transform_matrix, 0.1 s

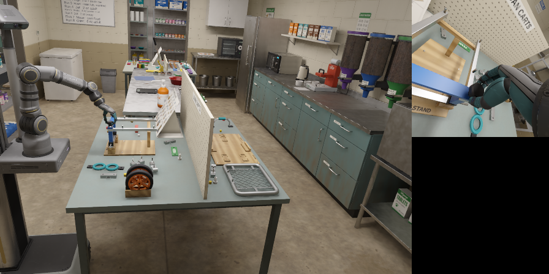R 419 125 209, -2 1 -100, 93 -36 -2, 28, tips 12 19 104, 17 60 105, 3 59 105. Base. Camera 634 -1554 831, 19 90 -38, 98 -18 8
matrix: 0.359 0.933 -0.015 0.419 0.933 -0.359 0.006 0.125 0.000 -0.016 -1.000 0.209; gripper: 0.028; thumb: 0.012 0.019 0.104; index: 0.017 0.060 0.105; middle: 0.003 0.059 0.105
base: 0.000 0.000 0.000

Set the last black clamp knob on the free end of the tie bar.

matrix: 0.830 0.558 -0.003 0.418 0.558 -0.830 -0.006 0.125 -0.006 0.003 -1.000 0.209; gripper: 0.013; thumb: 0.014 0.035 0.100; index: 0.017 0.048 0.102; middle: 0.004 0.053 0.103
